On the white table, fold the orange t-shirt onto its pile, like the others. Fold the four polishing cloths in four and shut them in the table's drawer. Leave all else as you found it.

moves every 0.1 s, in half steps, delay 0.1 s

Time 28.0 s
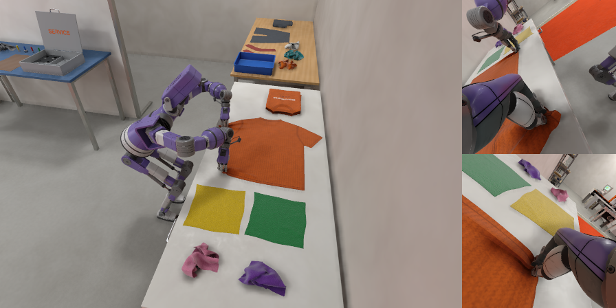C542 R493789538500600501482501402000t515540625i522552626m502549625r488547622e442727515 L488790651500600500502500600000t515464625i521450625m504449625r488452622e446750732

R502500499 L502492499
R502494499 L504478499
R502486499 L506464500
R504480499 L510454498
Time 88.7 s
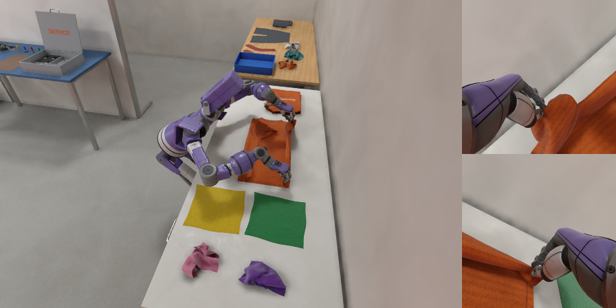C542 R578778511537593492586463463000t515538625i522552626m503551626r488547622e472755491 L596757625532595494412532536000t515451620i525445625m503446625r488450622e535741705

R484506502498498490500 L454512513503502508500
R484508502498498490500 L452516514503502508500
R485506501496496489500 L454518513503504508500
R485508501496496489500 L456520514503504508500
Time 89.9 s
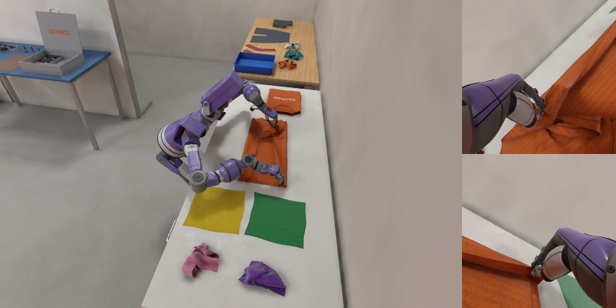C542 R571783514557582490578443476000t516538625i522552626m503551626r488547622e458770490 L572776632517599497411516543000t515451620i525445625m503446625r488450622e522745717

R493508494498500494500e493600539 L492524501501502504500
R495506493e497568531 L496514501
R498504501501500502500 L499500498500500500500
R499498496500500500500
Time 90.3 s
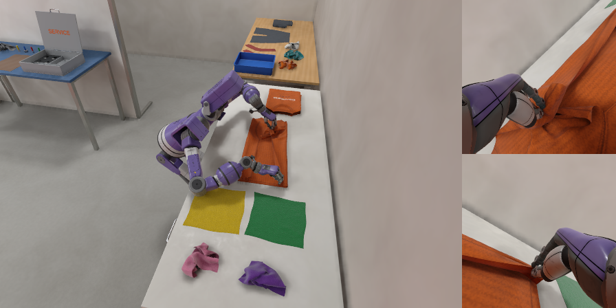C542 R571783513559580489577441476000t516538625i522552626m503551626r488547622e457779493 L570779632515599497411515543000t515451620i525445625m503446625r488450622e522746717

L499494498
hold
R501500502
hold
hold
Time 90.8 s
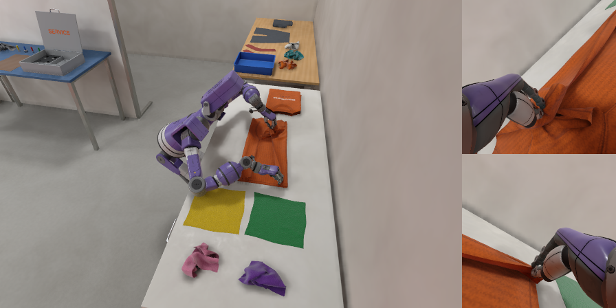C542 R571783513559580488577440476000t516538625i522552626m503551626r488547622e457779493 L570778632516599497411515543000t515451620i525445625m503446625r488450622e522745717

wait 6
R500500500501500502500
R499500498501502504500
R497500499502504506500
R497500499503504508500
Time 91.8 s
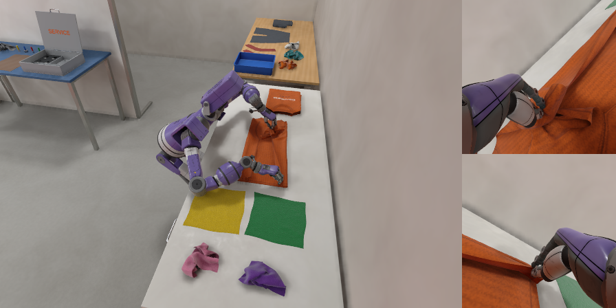C542 R571783512557581489578442475000t516538625i522552626m503551626r488547622e458778493 L570778632516599497411515543000t515451620i525445625m503446625r488450622e522745717

R498498501504504511500
R497498499504504511500
R496498500504504511500
R496500500505504513500
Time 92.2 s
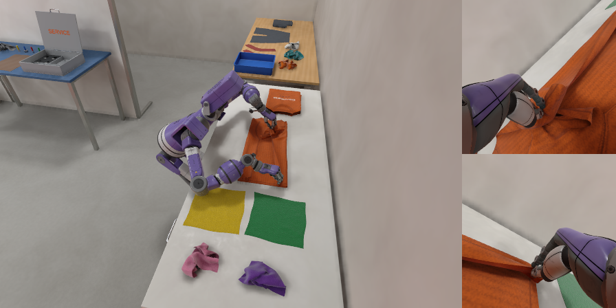C542 R570783513551586490581449471000t516538625i522552626m503551626r488547622e461776492 L570778632516599497411515543000t515451620i525445625m503446625r488450622e522745717

R497498499505504513500
R497498499505504513500
R496500500506506511500
R496500500506506511500
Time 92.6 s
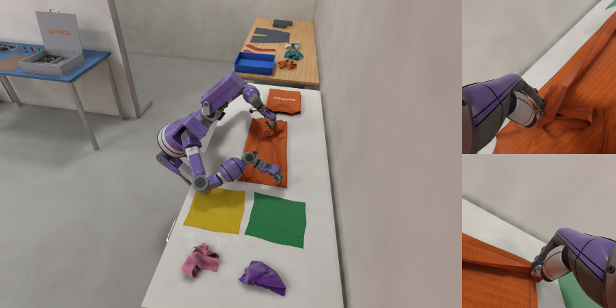C542 R569783512542590491584458467000t516538625i522552626m503551626r488547622e464775493 L570778632516599497411515543000t515451620i525445625m503446625r488450622e522745717

R497498499504504511500
R498498501503502509500
R498500501503502508500
R498502501502502506500
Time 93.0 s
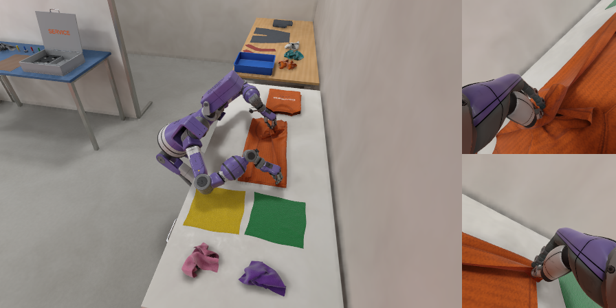C542 R568782513535593493586465463000t516538625i522552626m503551626r488547622e466773493 L570778632516599497411515543000t515451620i525445625m503446625r488450622e522745717

hold
hold
hold
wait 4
Re497482492
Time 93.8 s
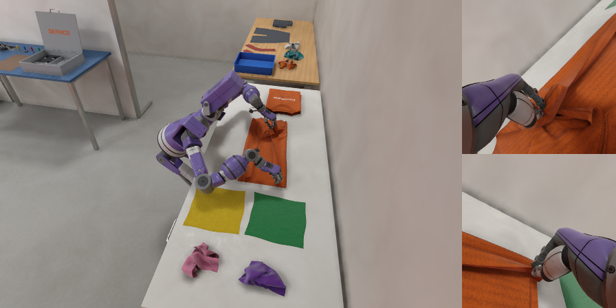C542 R568783513534594494586466462000t516538625i522552626m503551626r488547622e467773493 L570778632516599497411515543000t515451620i525445625m503446625r488450622e522745717

Re492458484
R500498500e491448482
Re492448484
Re493448486
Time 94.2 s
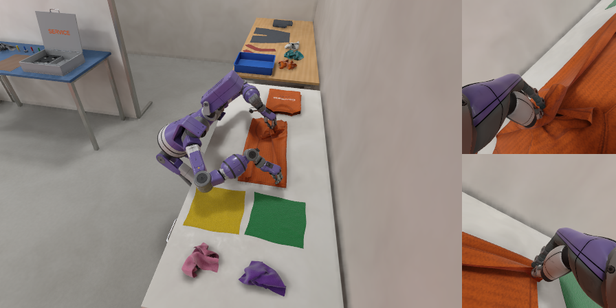C542 R568783513534594493586466462000t516538625i522552626m503551626r488547622e465764490 L570778632516599497411515543000t515451620i525445625m503446625r488450622e522745717

Re494450489
Re495452491
Re495452493
Re496454495
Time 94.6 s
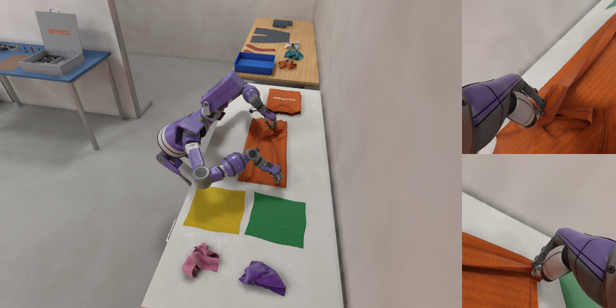C542 R568783513534594494586466462000t516538625i522552626m503551626r488547622e464753488 L570778632515599497411515543000t515451620i525445625m503446625r488450622e522746717

Re499456498
hold
hold
hold
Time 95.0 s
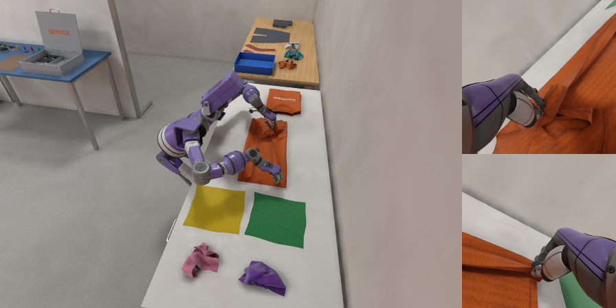C542 R568783513534594494586467462000t516538625i522552626m503551626r488547622e464747487 L570778632516599497411515543000t515451620i525445625m503446625r488450622e522745717

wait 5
R499502498 L500502500
R497504499 L498504501501500502500
R494506500 L494508502501500504500
R490508502 L492510503500500504500
R489510500 L491512503500500506500
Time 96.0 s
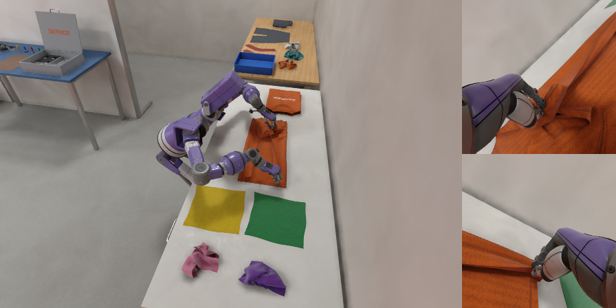C542 R567784513534594494586467462000t516538625i522552626m503551626r488547622e463748487 L570780632514599498411514543000t515451620i525445625m503446625r488450622e521746717

R492510501 L490510502
R494508502 L494508500501500504500
R496506500 L496506501
R497502499
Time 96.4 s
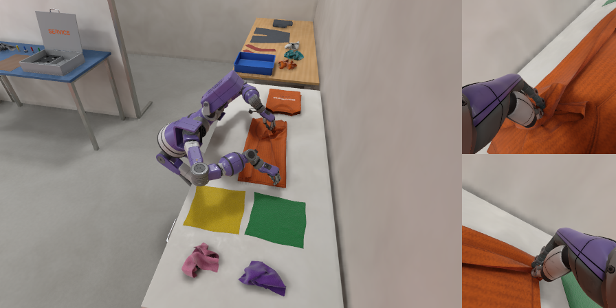C542 R565785513534594494586466462000t515538625i522552626m503551626r488547622e461749487 L568781633511599498410510543000t515451620i525445625m503446625r488450622e521746717

hold
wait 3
Rt503528487i498485493m502495496r499506500 Lt503488494i495513494m501504498r499495501
Rt501505496i499502498m501509499r499513501 Lt501508502i495498499m501493500r499486501
Rt499488499i499515499m501516499r499521500 Lt500523504i497488500m501487500r500483500
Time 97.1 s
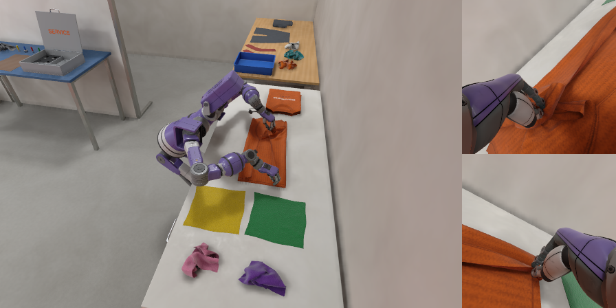C542 R565785513534594494586467462000t516539625i522553626m503552626r487550622e461749487 L568782633511599498410510543000t515451620i524444625m503445625r487448622e521746717

Rt499484500i499517499m500516500r500517500 Lt501527505i498487500m500490500r501488499
Rt499482501i499517500m500512500r501511499 Lt500523503i499488500m500489501r500491499
Rt500492500i500507500m500505500 Lt500509501i499495500m500495501r500495500
Rt500498500i500501500 Lt500501500
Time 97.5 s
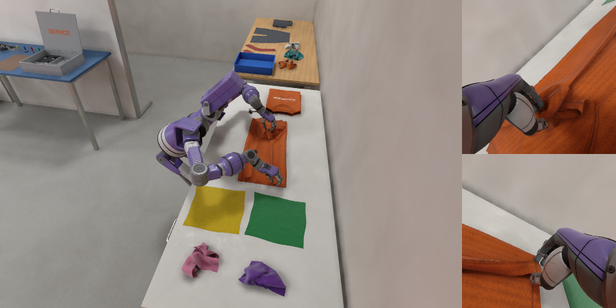C542 R565785513534594494586467462031t515524624i521571625m504569625r487569622e461749487 L568782633511599498410510543030t515477625i521430625m504432625r488432621e521746717

Rt500501500 Li500501500
hold
Rt500501500i500499500
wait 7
R494500502501500502500 L494500500501502504500
R488500502 L488498502500502506500
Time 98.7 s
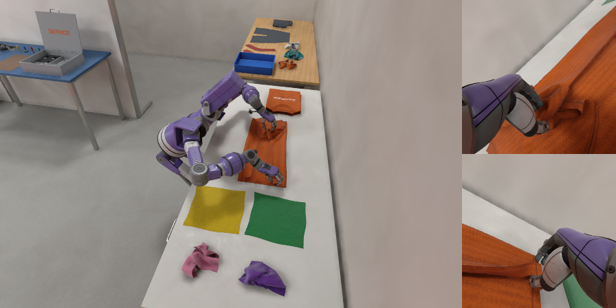C542 R565785513534594494586467462030t515524624i521569625m504570625r488570621e461749487 L568782633510599498411510543030t515476625i521431625m504430626r488430622e521746717

R482498504501500504500 L480496503502502510500
R477498506500500506500 L474496505502504512500
R472496506501500508500e489486498 L470494505504506516500
R470496507501502508500 L470492505504506518500
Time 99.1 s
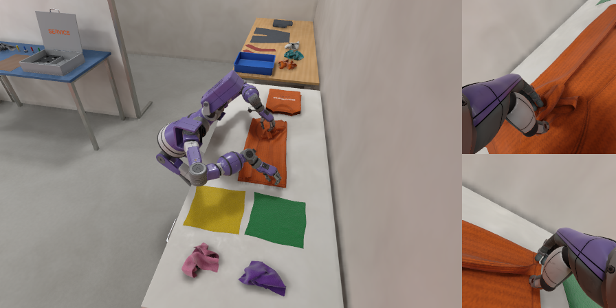C542 R560785514530595494588470462030t515524624i521569625m504570625r488570621e459747486 L563781634503600499411503546030t515476625i521431625m504430626r488430622e520745718

R472494506501504508500 L476492505504506516500
R474494505503506509500 L484492504503506514500
R474492505503510509500 L490488502501508508500
R476490505503514509500 L492484501499510503500
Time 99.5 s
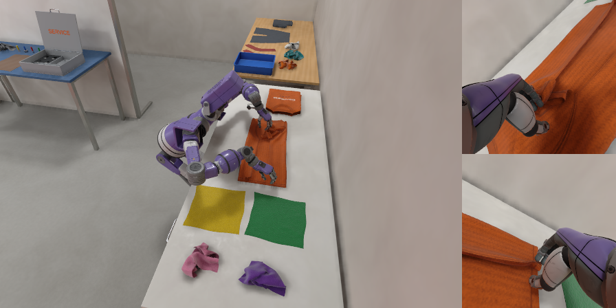C542 R554784515524597495588476458030t515524624i521569625m504570625r488570621e457746486 L558779635492600502414492550030t515476625i521431625m504430626r488430622e521744718

R477486502503516509500 L492484503498510501500
R477482502503518509500 L494482502498510501500
R477480502503518509500 L494480500500510500500
R478476499505518509500 L494476500500512500500
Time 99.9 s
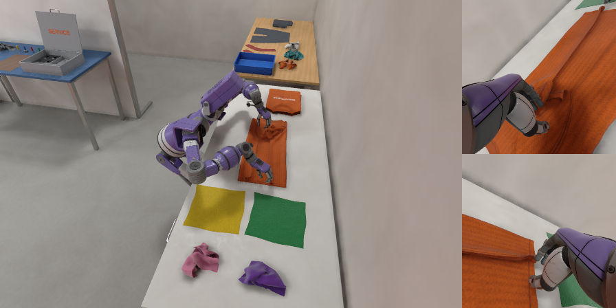C542 R549781516517598495583483447030t515524624i521569625m504570625r488570621e459743486 L556775635491600501418492556030t515476625i521431625m504430626r488430622e519744719

R478474499505518509500 L494474502498512501500
R480472499503518509500 L496472501498510501500
R482468498503518509500 L496470501500510500500
R482468496503516509500 L498468501500510500500
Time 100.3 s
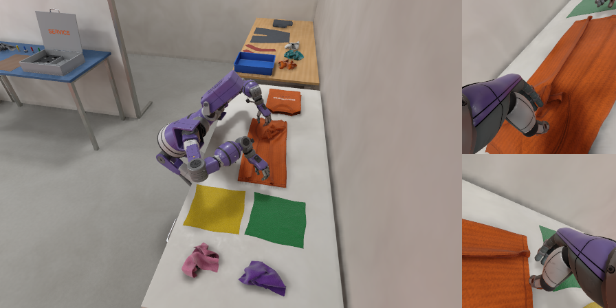C542 R544775515510599496576490436030t515524624i521569625m504570625r488570621e461740487 L555770635491600502423492563030t515476625i521431625m504430626r488430622e520743718

R483466495503516509500 L498466501498510501500
R485464495503518509500 L497466499498510501500
R487464494503516509500 L498466501500510500500
R490468495503514508500e508476505 L498470501500508500500e508496497
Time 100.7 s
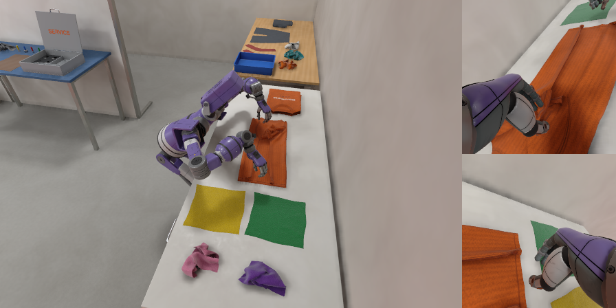C542 R540768515503600498568497427030t515524624i521569625m504570625r488570621e463736488 L554762635491600501428493569030t515476625i521431625m504430626r488430622e521742717

R492476496502510506500 L500478500500506500500e504492494
R497482497501506504500 L500486500501504502500
R499492498501504502500 L502492499
R499498498
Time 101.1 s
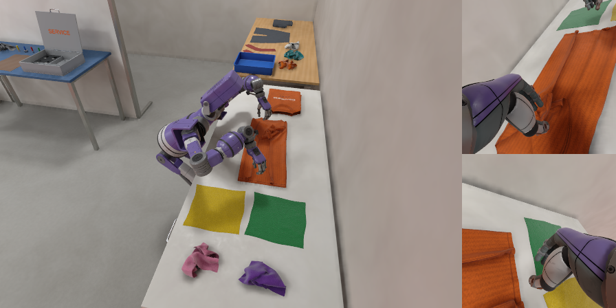C542 R539763514500600500563500422030t515524624i521569625m504570625r488570621e464733489 L554758635491600502431492572030t515476625i521431625m504430626r488430622e522741717

hold
hold
hold
B500497502
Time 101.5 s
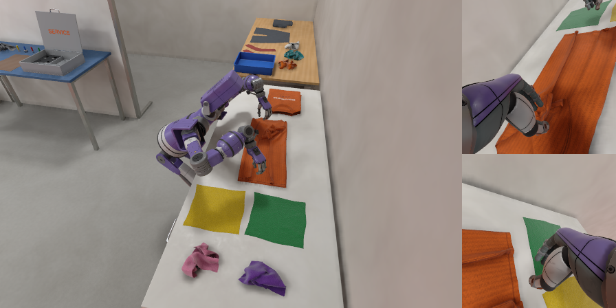C542 R539763514500600500563500422030t515524624i521569625m504570625r488570621e464733489 L554758635491600502431492572030t515476625i521431625m504430626r488430622e522741717

B499493504
B499488506
L497498499 B498484508
R500500500 B498479511
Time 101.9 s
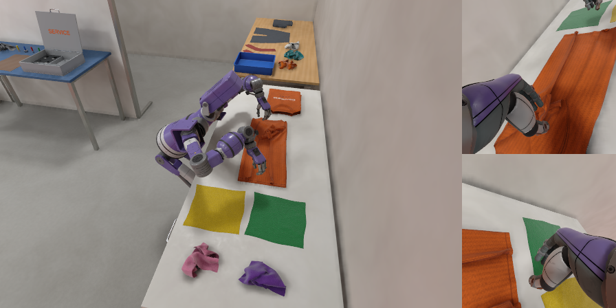C542 R538763511500600500564500423030t515524624i521569625m504570625r488570621e464733485 L552758633491600502429492570030t515476625i521431625m504430626r488430622e518740714

B497475513
B497471515
B496469516
B496467517
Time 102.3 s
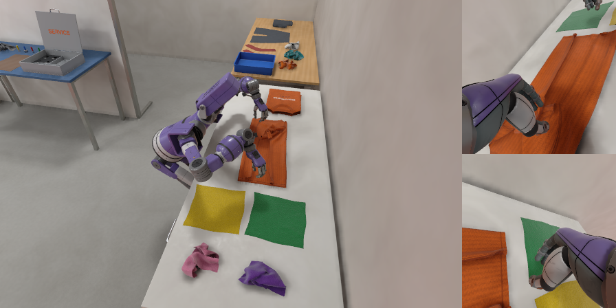C542 R537763505500600500567500426030t515524624i521569625m504570625r488570621e464733476 L546758628491600501426492567030t515476625i521431625m504430626r488430622e509740707

B496464519
B496463519
B496462519
B496462519
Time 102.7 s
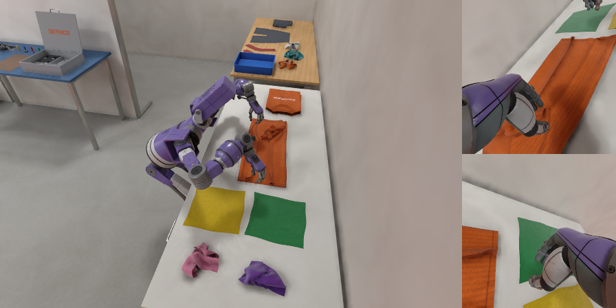C542 R536763497500600500571500430030t515524624i521569625m504570625r488570621e465733464 L538758620491600501423492563030t515476625i521431625m504430626r488430622e496740697

B496463519
B496464519
B497466518
B497468517
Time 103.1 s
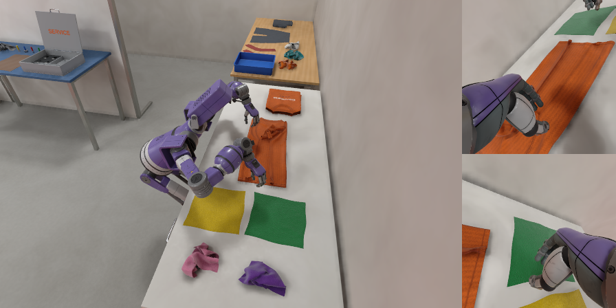C542 R536763489500600500575500434030t515524624i521569625m504570625r488570621e467733452 L530758612491600500419492559030t515476625i521431625m504430626r488430622e485740686

B497471515
B497475513
B497479511
B498482509
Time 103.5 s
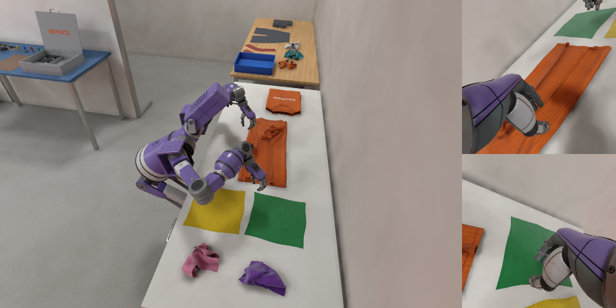C542 R536763483500600500578500437030t515524624i521569625m504570625r488570621e468733443 L525758605491600500417492555030t515476625i521431625m504430626r488430622e477740678

B498487507
B499492504
hold
hold
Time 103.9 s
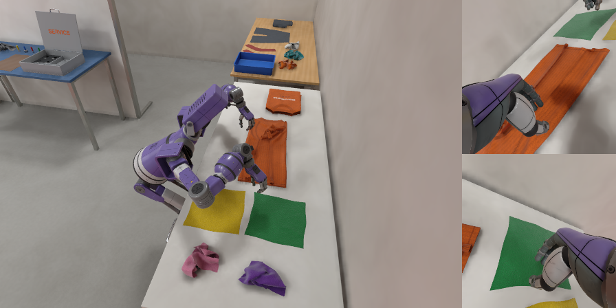C542 R536763481500600500579500438030t515524624i521569625m504570625r488570621e469733440 L524758603491600500416492554030t515476625i521431625m504430626r488430622e474740675

hold
hold
hold
L508500505t500505500i500495500m500495500r500495500
L517500513500498500500
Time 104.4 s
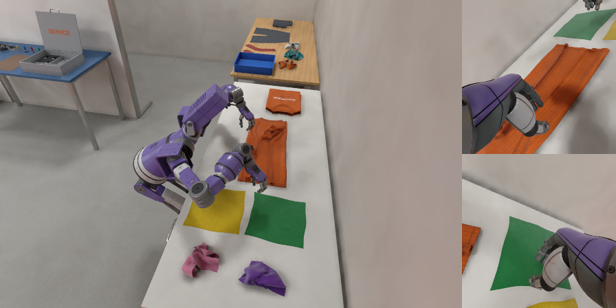C542 R536763481500600500579500438030t515524624i521569625m504570625r488570621e469733440 L524758603491600500416492554030t515476625i521431625m504430626r488430622e474741675

L529500521500496500500
L540500528502494499500
L548502533502494499500
L552502536502492499500
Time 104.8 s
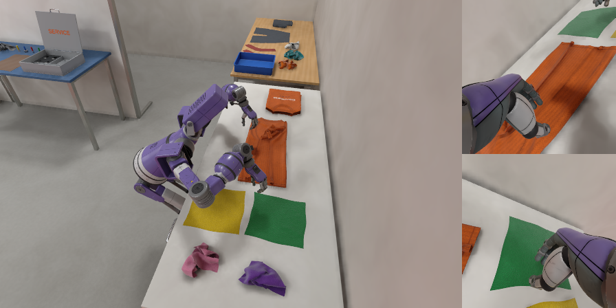C542 R536763481500600500579500438030t515524624i521569625m504570625r488570621e469733440 L531758608491600500415492552040t515481625i521426625m504426626r488425622e475741675

L552502536502492499500
L554502536502492499500
L555502535502492499500
L554502536502492499500
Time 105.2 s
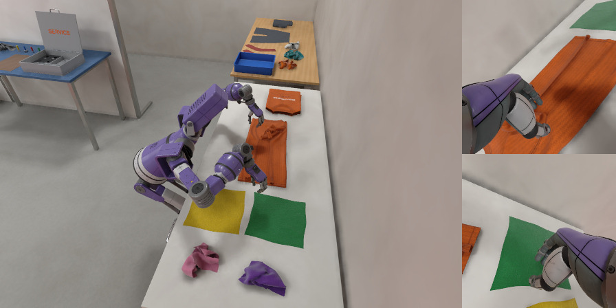C542 R536763481500600500579500438030t515524624i521569625m504570625r488570621e469733440 L542758616491600500412491546040t515481625i521426625m504426626r488425622e478742673

L550504533501494497500
L550504531501494497500
L550504531502492499500
L549504529502492499500
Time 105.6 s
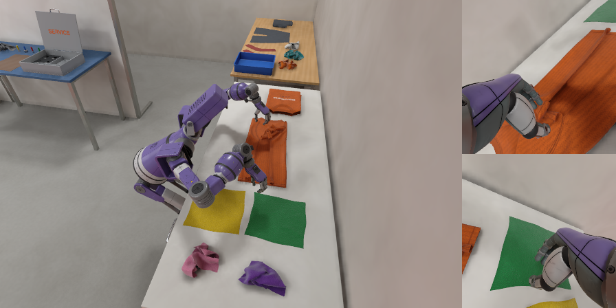C542 R536763481500600500579500438030t515524624i521569625m504570625r488570621e469733440 L553759623491600501410492542040t515481625i521426625m504426626r488425622e482742671

L549506529502492499500
L548506527502492499500e519494489
L548508527503490501500
L548510527503488503500
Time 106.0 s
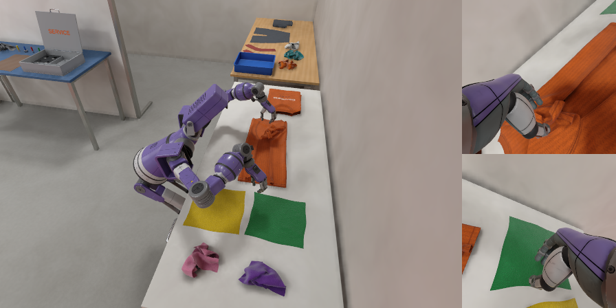C542 R536763481500600500579500438030t515524624i521569625m504570625r488570621e469733440 L564760629490600501407491536040t515481625i521426625m504426626r488425622e488741668

L547522523505486507500
L547530523505484509500
L542534521506484511500
L534534517505486509500
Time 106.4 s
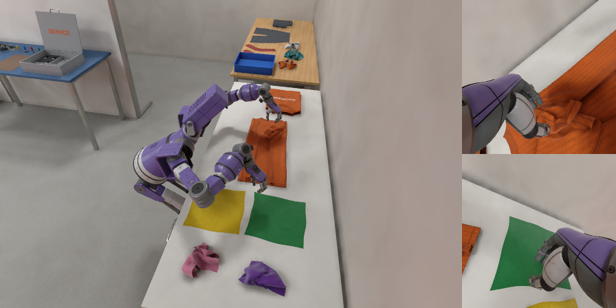C542 R536763481500600500579500438030t515524624i521569625m504570625r488570621e469733440 L574765635484599503405484526040t515481625i521426625m504426626r488425622e495741663

L526528512504490505500
L518520508503492503500
L510508503
L503502501
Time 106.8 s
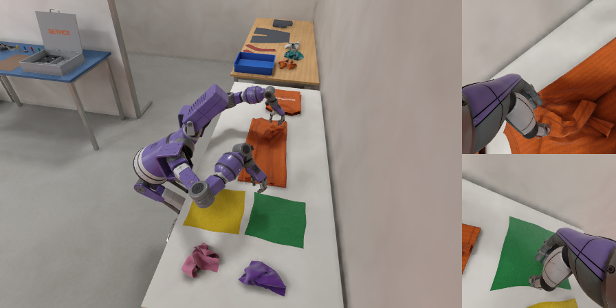C542 R536763481500600500579500438030t515524624i521569625m504570625r488570621e469733440 L579770637480598504404479518040t515481625i521426625m504426626r488425622e498742660

hold
hold
L500502500
L500508500
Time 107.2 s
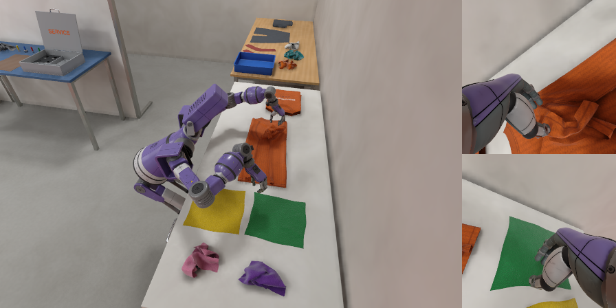C542 R536763481500600500579500438030t515524624i521569625m504570625r488570621e469733440 L579771637480598504404479518040t515481625i521426625m504426626r488425622e498742660

L499516498
L497522499
L497524499
L499524498
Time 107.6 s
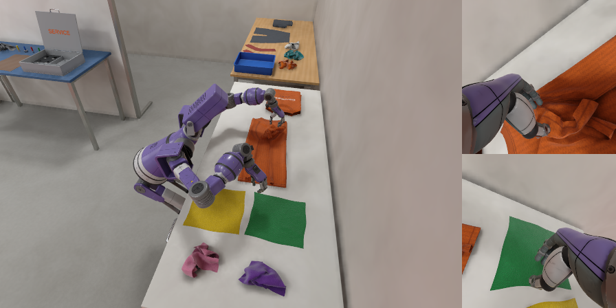C542 R536763481500600500579500438030t515524624i521569625m504570625r488570621e469733440 L578775637480598504404480518040t515481625i521426625m504426626r488425622e497744661

L499524498498500501500
L497524499
L497516499
L500510500
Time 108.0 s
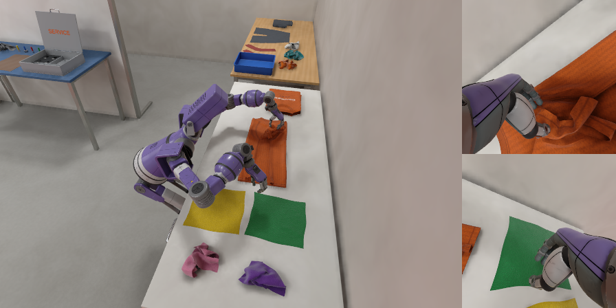C542 R536763481500600500579500438030t515524624i521569625m504570625r488570621e469733440 L578779636480598503404479518040t515481625i521426625m504426626r488425622e496746662

L500506500
hold
L500500500
hold
Lt500495500i500502500m500503500r500503500
Lt500493500i500505500m500506500r500505500
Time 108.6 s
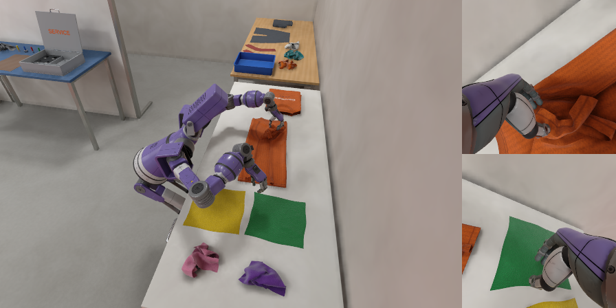C542 R536763481500600500579500438030t515524624i521569625m504570625r488570621e469733440 L578780636480598503404479518040t515481625i521426625m504426626r488425622e496746662

Lr500505500
Lt500495500i500505500m500506500r500505500
Lt500495500i500505500m500506500r500505500
Lm500506500r500505500
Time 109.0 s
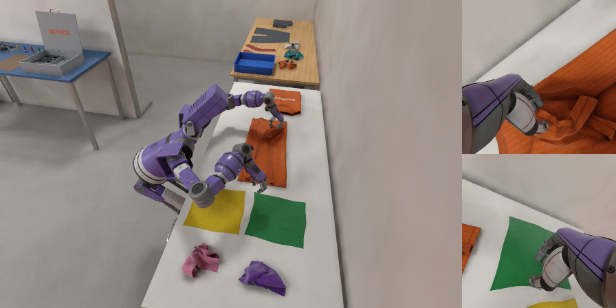C542 R536763481500600500579500438030t515524624i521569625m504570625r488570621e469733440 L578780636480598503404479518026t515473625i521432625m504432626r488431622e496746662

Lt500495500i500505500m500506500r500505500
Lt500496500i500505500m500506500r500506500
Lt500495500i500505500m500506500r500506500
Lt500495500i500505500m500506500r500506500
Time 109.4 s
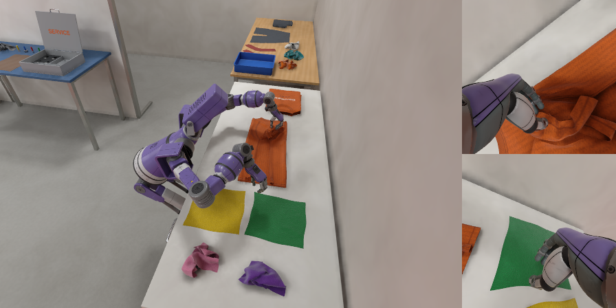C542 R536763481500600500579500438030t515524624i521569625m504570625r488570621e469733440 L578780636480598503404479518014t515468625i521438625m504440626r488438622e496746662

Lt500495500i500505500m500506500r500506500
Lt500495500i500505500m500506500r500506500
Lt500495500i500505500m500506499r500506500
Lt499495500i500505500m500506499r500506500
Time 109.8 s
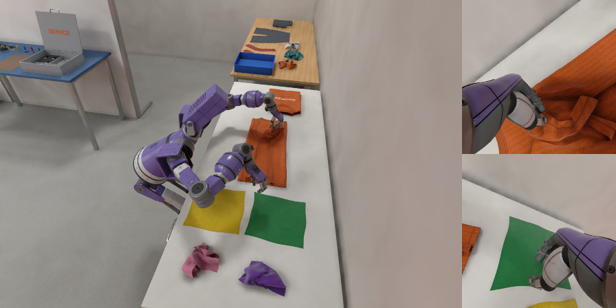C542 R536763481500600500579500438030t515524624i521569625m504570625r488570621e469733440 L578780636480598503404479518002t516462625i521443625m504447626r488445622e496746662

Lt499495500i500505500m500506500r500506500
Lt500493500i500506500r500505499
Lt500492499i500507499m500504499
Lt501489497m500505497
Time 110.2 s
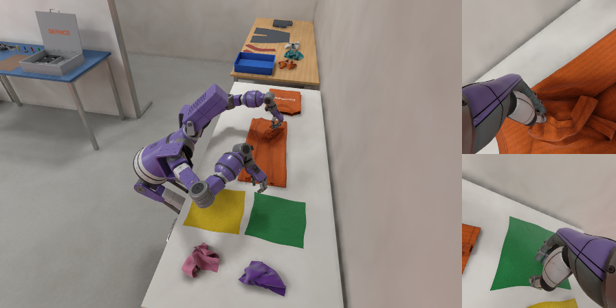C542 R536763481500600500579500438030t515524624i521569625m504570625r488570621e469733440 L578780636480598503404479518000t515461626i521447626m504450627r487452622e496746662

Lt502474490i498514494m501509495
Lt504462482i497520491m502513493
Lt505459479i497523489m502514492
hold
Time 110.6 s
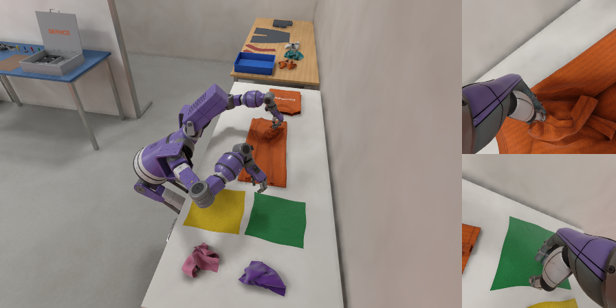C542 R536763481500600500579500438030t515524624i521569625m504570625r488570621e469733440 L578780636480598503404479518000t514456625i521450625m502451627r487453621e496746662

hold
hold
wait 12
L500492500499500498500
L498480501500500494500
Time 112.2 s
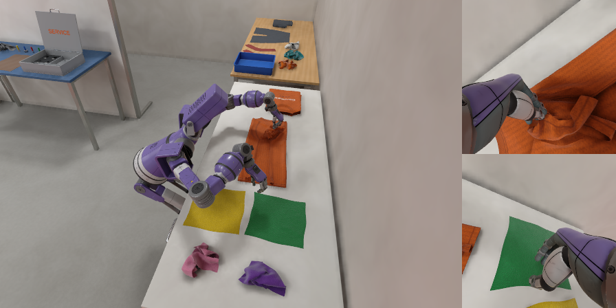C542 R536763481500600500579500438030t515524624i521569625m504570625r488570621e469733440 L578780636480598503404479518000t514454625i522451625m504451627r487453621e496746662

L495468504498500490500
L493462505498500488500e480486516
L491460505498500484500
L488462507498502482500
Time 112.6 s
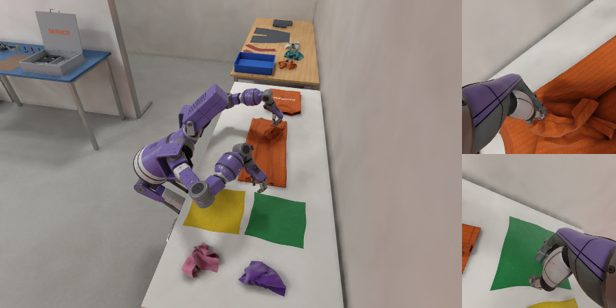C542 R536763481500600500579500438030t515524624i521569625m504570625r488570621e469733440 L577773637488599502403487518000t514454625i522451625m504451627r487453621e492744665

L484472510496502482500
L483484511496500482500
L476496511496500482500
L471500513497500480500
